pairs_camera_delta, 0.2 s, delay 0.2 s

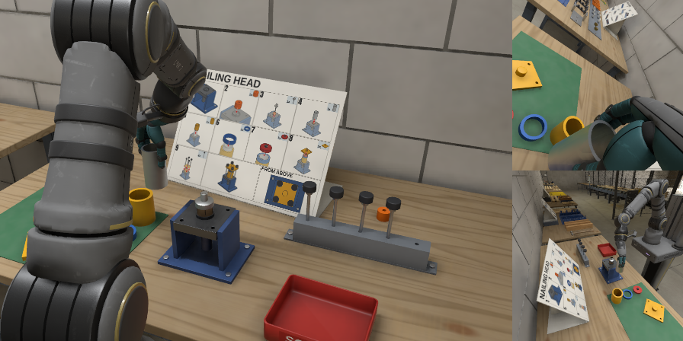R -196 -25 908, 0 89 46, -63 -36 69, 37, tips 13 14 105, 20 63 105, 6 62 105. Base. Camera 605, 0 -88 -47

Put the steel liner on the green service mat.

position x=-93 y=+18 z=+62 rotation rx=+0.7 ry=-8.5 rz=-4.1 grip=-15 thumb thumb_x=+2 thumb_y=+21 thumb_z=-5 index index_x=-1 index_y=-12 index_z=-3 middle middle_x=+0 middle_y=-11 middle_z=-3
